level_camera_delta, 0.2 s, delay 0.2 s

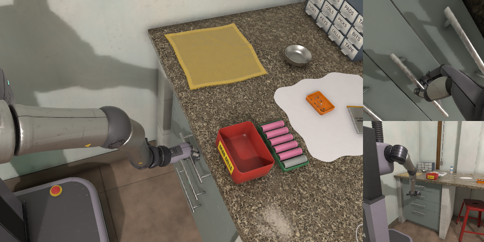R 95 967 564, 47 86 17, 81 -50 30, 6, tips 13 29 104, 18 48 106, 3 47 106, -10 50 103. Camera 1524, 5 81 59, 100 -7 0

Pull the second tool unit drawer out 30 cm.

R499501500500500500494t502522490i499484493m500491496r500496498
